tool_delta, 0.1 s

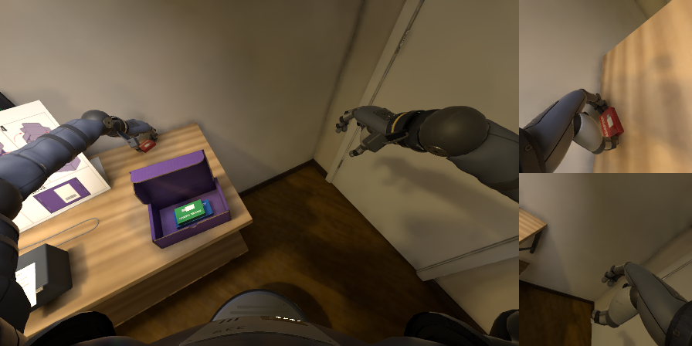R 228 343 375, -8 95 30, -24 -31 92, 57, tips 15 11 124, 24 82 126, 6 83 126, -10 40 66, -21 39 59. L -455 543 573, -26 96 15, -48 1 -88, 49, tips 15 -13 124, 23 -77 126, 6 -78 126, -10 -40 61, -21 -40 55. Base. Head 0 52. Camera 1361, 0 79 62, 100 0 0

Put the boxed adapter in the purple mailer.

R500500500500500500501t500501500i500500500m500500500r500500499l500500500 L499501496500500500486t501479497i499511499m500511498r500500498l500500498 B500500500 E499500
